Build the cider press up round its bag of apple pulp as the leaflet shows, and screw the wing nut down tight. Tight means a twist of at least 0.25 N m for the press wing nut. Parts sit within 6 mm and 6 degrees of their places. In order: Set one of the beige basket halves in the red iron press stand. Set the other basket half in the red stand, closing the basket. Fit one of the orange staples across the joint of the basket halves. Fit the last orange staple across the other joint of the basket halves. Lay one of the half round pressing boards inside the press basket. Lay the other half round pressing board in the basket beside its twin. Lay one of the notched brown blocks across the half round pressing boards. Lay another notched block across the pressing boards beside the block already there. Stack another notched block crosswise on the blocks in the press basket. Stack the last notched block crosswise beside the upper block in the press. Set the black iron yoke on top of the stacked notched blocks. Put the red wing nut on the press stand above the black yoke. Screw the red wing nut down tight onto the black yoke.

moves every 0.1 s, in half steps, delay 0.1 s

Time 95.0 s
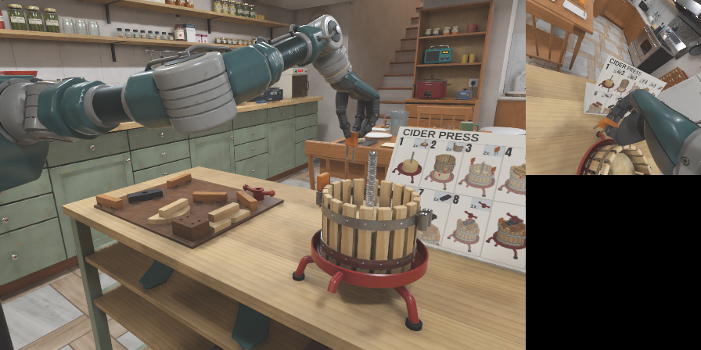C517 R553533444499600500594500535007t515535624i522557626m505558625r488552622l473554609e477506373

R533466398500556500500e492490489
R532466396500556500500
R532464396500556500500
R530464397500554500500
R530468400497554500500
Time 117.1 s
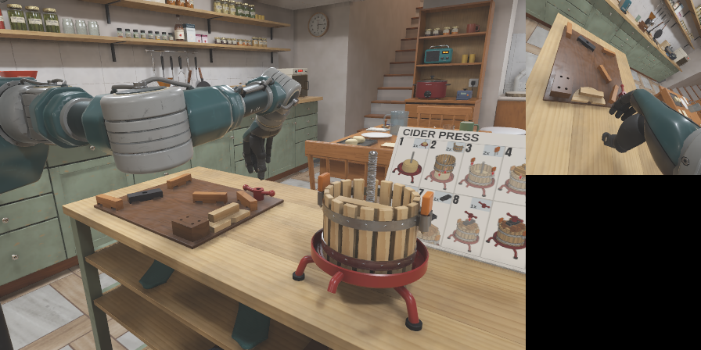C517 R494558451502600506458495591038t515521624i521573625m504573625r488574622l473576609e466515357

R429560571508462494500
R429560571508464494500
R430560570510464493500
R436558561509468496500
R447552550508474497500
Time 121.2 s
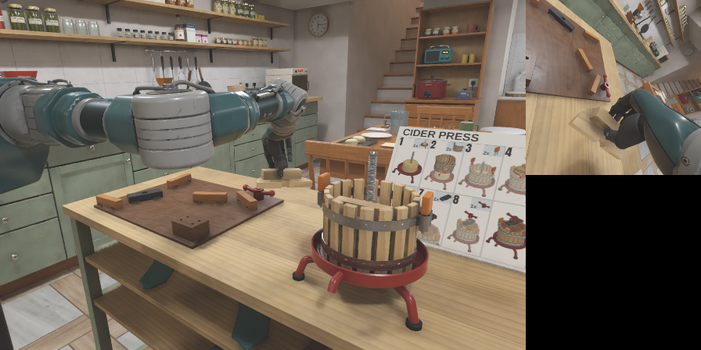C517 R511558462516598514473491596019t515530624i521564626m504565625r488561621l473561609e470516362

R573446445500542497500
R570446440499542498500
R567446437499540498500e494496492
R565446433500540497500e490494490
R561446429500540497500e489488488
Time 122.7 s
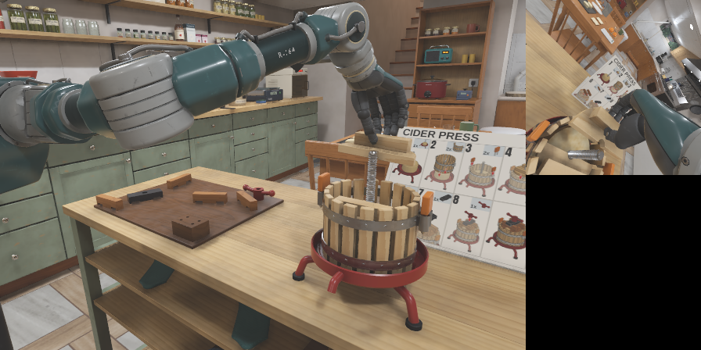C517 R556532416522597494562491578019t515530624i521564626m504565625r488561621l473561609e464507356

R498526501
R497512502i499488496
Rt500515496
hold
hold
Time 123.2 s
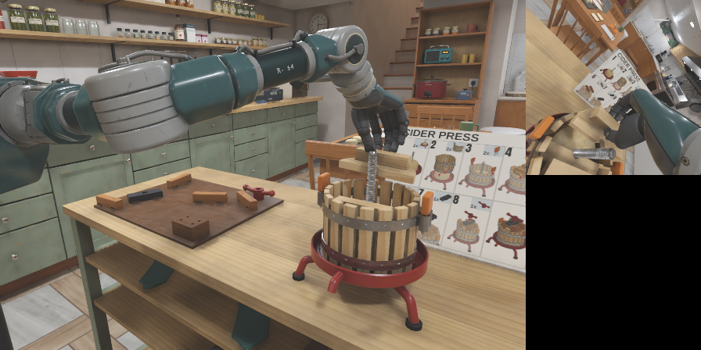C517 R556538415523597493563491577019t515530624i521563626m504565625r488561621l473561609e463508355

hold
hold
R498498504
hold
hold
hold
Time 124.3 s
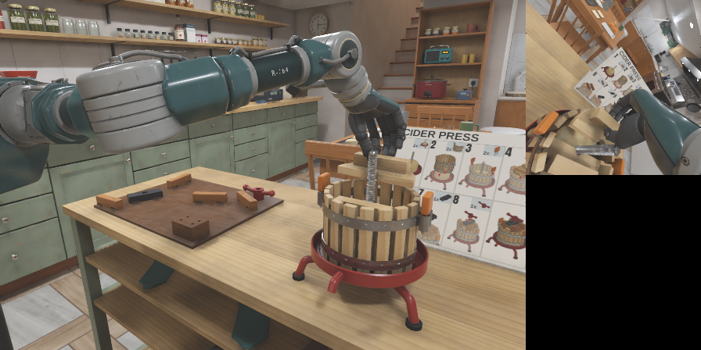C517 R555541414525596490563491577019t514529624i521563625m504565625r488561621l473561609e461508353

R496536498t502516495
R500538503
R500538503
R498536504
R497534502
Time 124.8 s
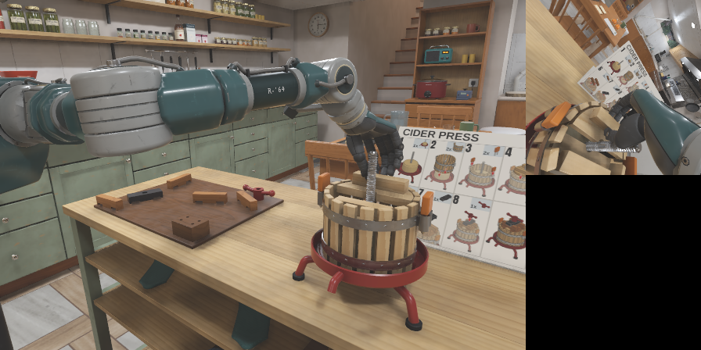C517 R555551413527596489563491577019t515530624i521563625m504565625r488561621l473561609e460509351

R498528501
R497522500
R496516501
R496510501
R498504501
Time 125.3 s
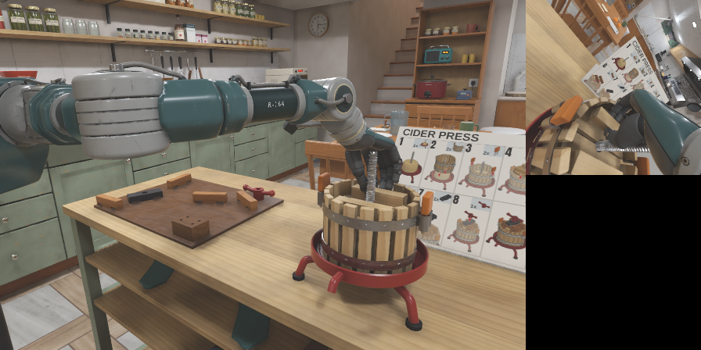C517 R555557413527596489563491577019t515530624i521563625m504564625r488561621l473561609e459510351

hold
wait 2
R497500502t501508498i500494498m500498499
Rt500501500i500499500m500501500
Rt500499500i500501500r500501500l500501500
Rt500499500i500502500m500502500r500502500l500502500
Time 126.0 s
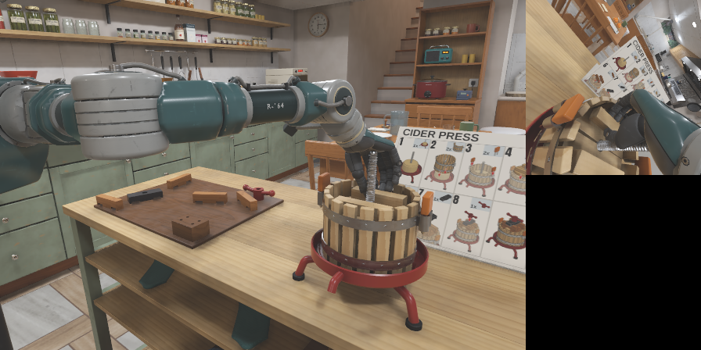C517 R554558413527596489563491577021t515528624i521564625m503564625r488561621l473561609e459511351

Rt500498500i500502500m500503500r500503500l500503500
hold
hold
Rm500503501
R500486503
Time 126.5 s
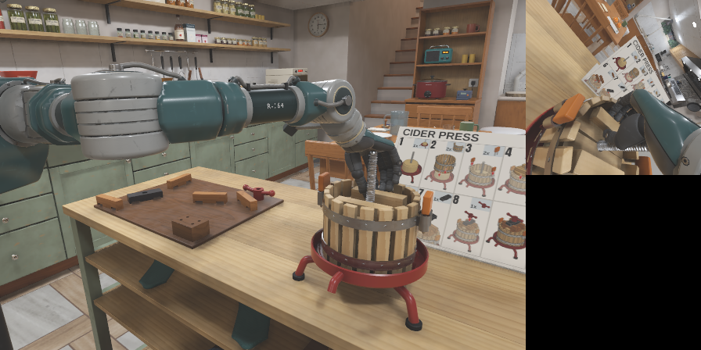C517 R554558413527596489563491577024t515527625i521566626m503566624r488564621l473564609e459511351

R500466503m500504501
R495444506t499499499
R489430516m500499500e509494508
R480434530500496500500t500495500i500506500m500503500r500508500l500508500
R471454547500494503500t500494501i500507500m500504500r500510500l500511500
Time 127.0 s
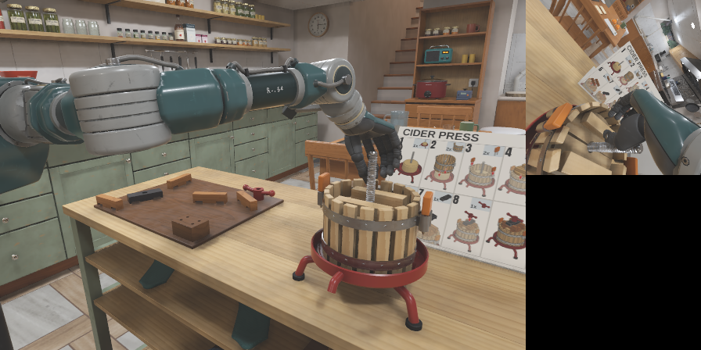C517 R554548414527596489563491577027t515526624i521566626m503569625r488564621l473564609e460509351

R458482564500492503500
R449506581500490503500t500498500
R443522591500490503500
R441528595500488503500
R441530595501488504500
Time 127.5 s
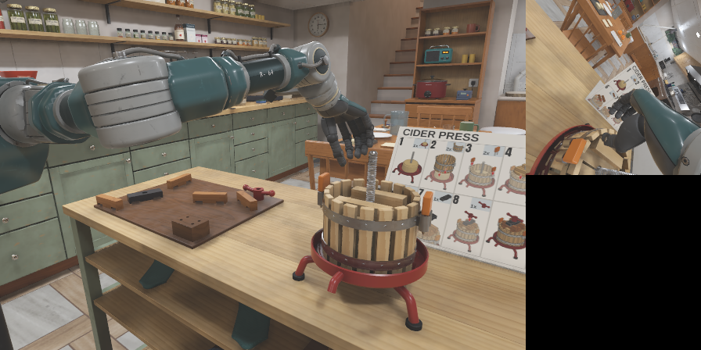C517 R543544431526596491558493581038t515520624i521573626m503573625r488574621l473575609e462507354

R441530595501488504500
R440530593501488504500
R436530591501488502500e531514534
R433530588501490502500
R432528586500488503500
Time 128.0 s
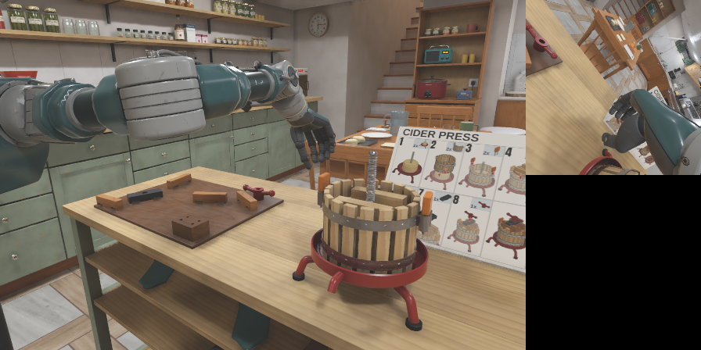C517 R528553455523597493549494587038t515520624i521573626m503573625r488574621l473575609e469507362

R430530583499488506500
R426530581501488504500
R423530578500488503500
R421530575500488503500
R420530573500488503500
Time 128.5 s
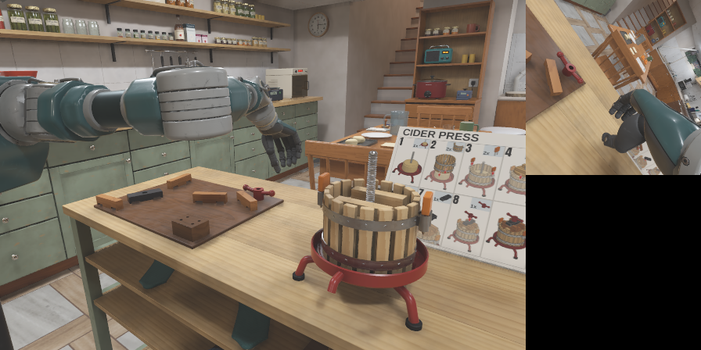C517 R510561476521598495540496592038t515520624i521573626m503573625r488574621l473575609e477510373

R417530570501490504500
R415528567500488503500
R411528565500488503500
R410528563500488503500
R407530560501488504500
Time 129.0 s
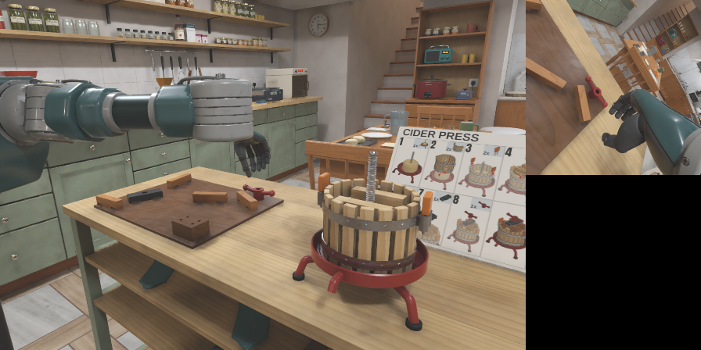C517 R489568494519598497530497595038t515520624i521573626m503573625r488574621l473575609e484514390

R406530558500490503500
R405530557500490503500
R403530558500488503500
R406530558500488503500
R413528553500490503500e497528582
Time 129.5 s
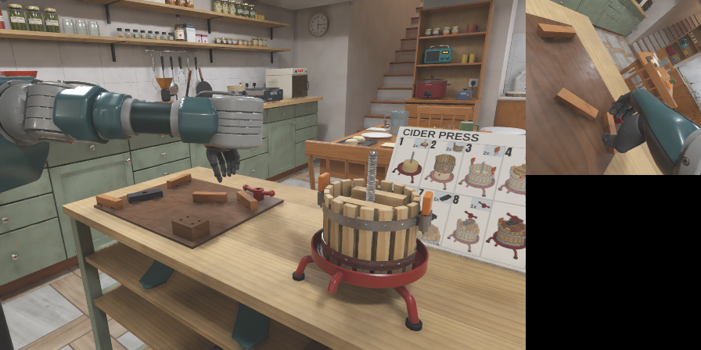C517 R465577510516599498521499598038t515520624i521573626m503573625r488574621l473575609e488522411

R425530544500490503500e493518573
R446526531e493516550
R470522517500496500500
R488516504
hold
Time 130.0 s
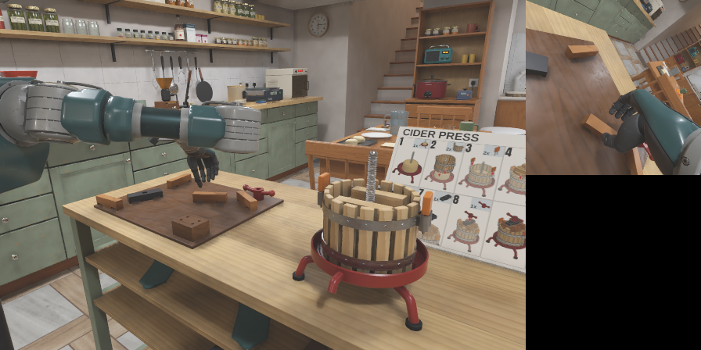C517 R448584520514599498514500599038t515520624i521573626m503573625r488574621l473575609e486528428

R496500498
R497498500
hold
R497504500
R496514498
R498526497t500503500i500498500m501499500r500498500l500499500
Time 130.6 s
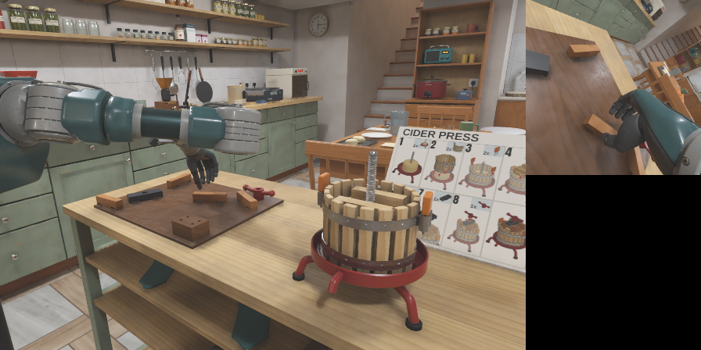C517 R448585520514599499514499599038t515520624i521573626m503573625r488574621l473575609e486528428

R499536498t501508499i500495499m501498499
R499536498t500503500i500498500m500499500
R497528500t500499500
R498516497i500502500
R498506497500498500500
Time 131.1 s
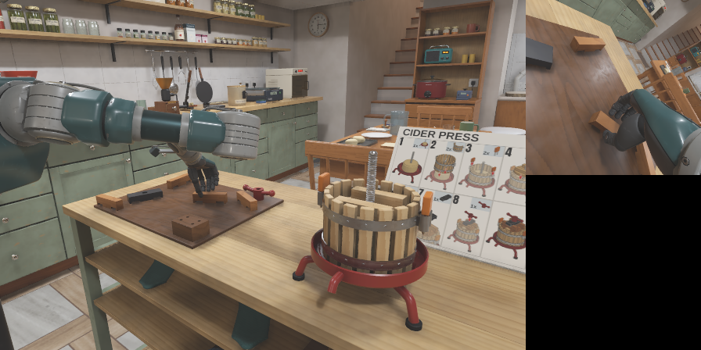C517 R448593520514599498514500599032t515524624i521570626m504572625r488572621l473574609e486531428

hold
hold
Rt500504500i500496500m500495500r500496500l500495500
hold
Rt500504500i500496500m500495500r500496500l500495500
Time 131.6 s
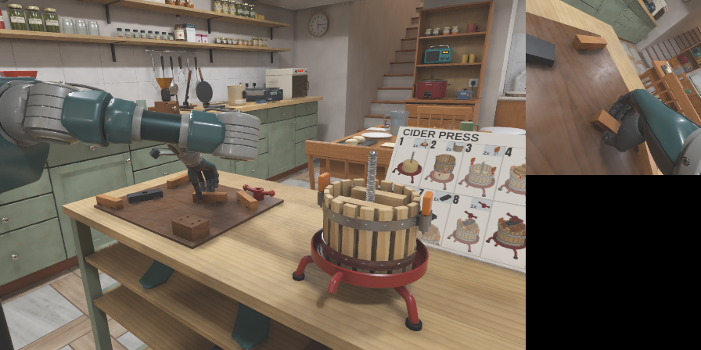C517 R448594520514599498513500599030t515524624i521569625m504569625r488570621l473572609e486532428

Rt500504500i500496500m500495500r500496500l500495500
Ri500496500m500495500r500496500l500495500
Rt500504500i500496500m500495500r500496500l500495500
Rt500499500i500495500m500500499r500496500l500496500
Rt500503499i500499499m500498499r500494500l500496500
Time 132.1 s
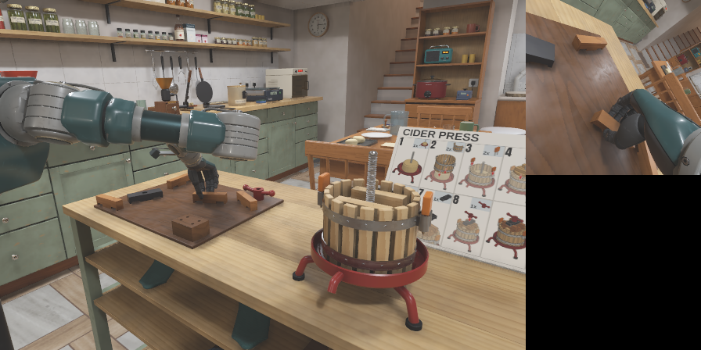C517 R448594520514599499513500599021t515527625i521564625m504563626r488564621l473564609e486531428

Rt501511498i500497499m500497499
Rt501518495i500494498m501495499r500499500
R497486500t501518495i500493498r500498499
R497466500t500518495i499491498m500494498r500497499l499498500
R500438497500502500500t500517495i499490497
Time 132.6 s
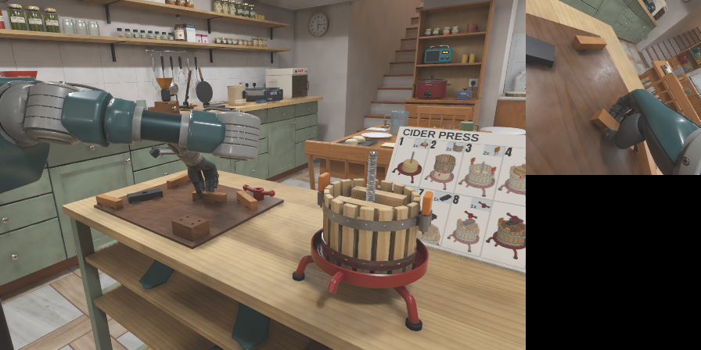C517 R448592520514599498513500599019t516529624i521564625m504563626r487561622l473561609e486531428

R506414491500506500500m500493497l500499500
R514404482500510500500
R526412471500514500500
R537426457500520500500
R551440444500528500500
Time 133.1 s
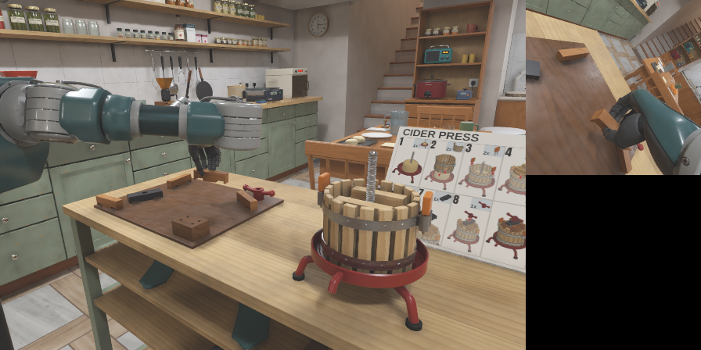C517 R452572515514599498521499598019t516529624i521564625m504563625r487560622l473559609e487525424

R561450434500534500500
R566458428499536498500
R571462424499538498500
R572464423499540498500
R574464422499540498500
